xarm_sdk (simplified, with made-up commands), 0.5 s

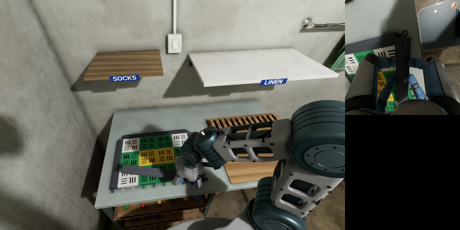R 345 42 892, 18 0 -98, -51 86 -9, 44, tips 0 -33 156, 30 0 157, 0 30 156, -33 0 156. Base. Camera 23 151 1541, 73 -11 -67, -15 -99 0
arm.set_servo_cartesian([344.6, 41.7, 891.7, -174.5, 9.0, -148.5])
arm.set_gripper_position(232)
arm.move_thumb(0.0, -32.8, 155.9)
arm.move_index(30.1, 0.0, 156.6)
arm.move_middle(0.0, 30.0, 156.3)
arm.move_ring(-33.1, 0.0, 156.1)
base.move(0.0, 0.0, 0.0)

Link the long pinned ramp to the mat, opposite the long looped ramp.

arm.set_servo_cartesian([332.3, 65.3, 855.5, -172.6, 7.7, -136.1])
arm.set_gripper_position(154)
arm.move_thumb(0.0, -22.8, 152.5)
arm.move_index(17.3, 0.0, 152.0)
arm.move_middle(-4.0, 16.0, 150.3)
arm.move_ring(-15.3, 0.0, 149.2)
base.move(-0.1, 0.0, 0.0)
